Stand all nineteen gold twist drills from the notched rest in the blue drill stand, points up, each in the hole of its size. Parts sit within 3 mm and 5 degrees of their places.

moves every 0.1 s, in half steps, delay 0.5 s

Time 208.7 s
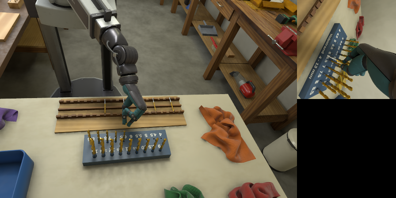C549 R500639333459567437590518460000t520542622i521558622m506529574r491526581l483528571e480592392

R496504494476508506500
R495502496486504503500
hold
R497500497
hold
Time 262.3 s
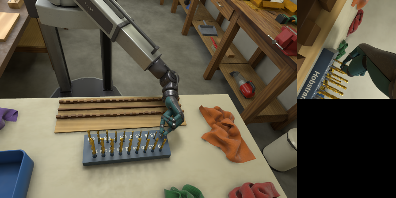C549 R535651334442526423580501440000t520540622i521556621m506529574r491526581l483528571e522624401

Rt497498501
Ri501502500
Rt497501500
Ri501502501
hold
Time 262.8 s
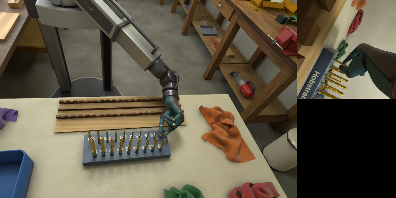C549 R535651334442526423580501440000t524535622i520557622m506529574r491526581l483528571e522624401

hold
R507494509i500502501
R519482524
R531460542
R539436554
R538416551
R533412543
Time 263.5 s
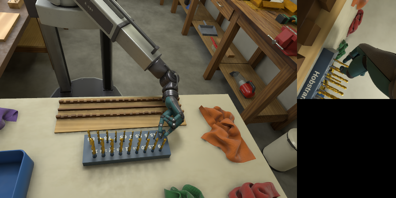C549 R535651334442526423580501440000t520534623i521561622m506529574r491526581l483528571e522624401

R521428529
R509454514
R504476506
hold
hold
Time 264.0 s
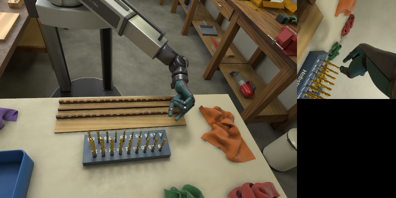C549 R544636346442526423580501440000t520534623i521562623m506529574r491526581l483528571e529613411

hold
hold
hold
hold
hold
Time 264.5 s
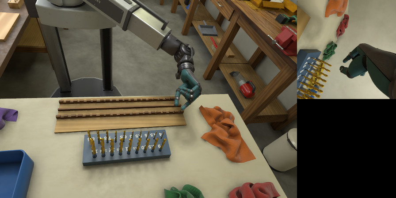C549 R547628350442526423580501440000t520534623i521562623m506529574r491526581l483528571e531603415

hold
hold
hold
hold
hold
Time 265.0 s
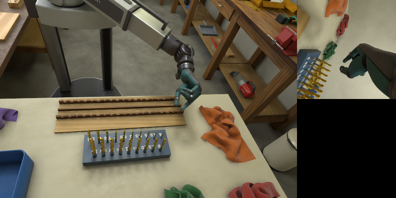C549 R547628349442526423580501440000t520534623i521562623m506529574r491526581l483528571e531603415

hold
hold
hold
hold
hold
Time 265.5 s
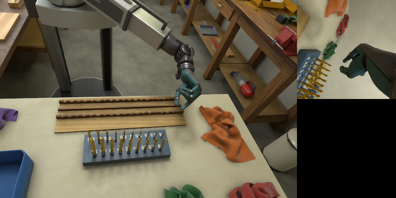C549 R547628349442526423580501440000t520534623i521562623m506529574r491526581l483528571e531603415

done
